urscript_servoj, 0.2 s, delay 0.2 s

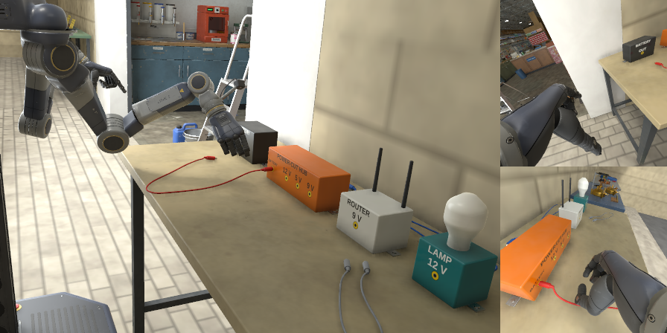R joints -27 41 42 89 -58 -84 76, 569 -332 93, 43 -3 -90, -7 -100 0, 6, tips 17 32 107, 18 62 108, 7 44 74, -10 40 66, -21 39 60. L joints 107 17 -41 132 69 -108 -10, 309 333 150, 22 -32 -92, -97 -9 -21, 72, tips 15 12 123, 15 -106 124, 6 -44 74, -10 -40 66, -22 -39 60. Torso joints 590. Base. Camera 0 -1500 499, 43 85 -32, 90 -43 7
servoj([-0.4796, 0.7240, 0.7276, 1.5451, -1.0158, -1.4691, 1.3182]) # right
rq_move(239) # right
set_thumb([0.017, 0.032, 0.107]) # right
set_index([0.018, 0.062, 0.108]) # right
set_middle([0.007, 0.044, 0.074]) # right
set_ring([-0.010, 0.040, 0.066]) # right
set_little([-0.021, 0.039, 0.060]) # right
servoj([1.8662, 0.3036, -0.7136, 2.3090, 1.2077, -1.8828, -0.1687]) # left
rq_move(64) # left
set_thumb([0.015, 0.012, 0.123]) # left
set_index([0.015, -0.106, 0.124]) # left
set_middle([0.006, -0.044, 0.074]) # left
set_ring([-0.010, -0.040, 0.066]) # left
set_little([-0.022, -0.039, 0.060]) # left
set_torso([0.590])
set_base([0.000, 0.000, 0.0000])

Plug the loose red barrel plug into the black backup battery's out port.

servoj([-0.4777, 0.7240, 0.7287, 1.5449, -1.0139, -1.4679, 1.3163]) # right
rq_move(240) # right
set_middle([0.007, 0.043, 0.074]) # right
servoj([1.8656, 0.3027, -0.7145, 2.3125, 1.2063, -1.8832, -0.1668]) # left
rq_move(65) # left
set_middle([0.006, -0.043, 0.075]) # left
set_base([0.000, -0.075, 0.0000])
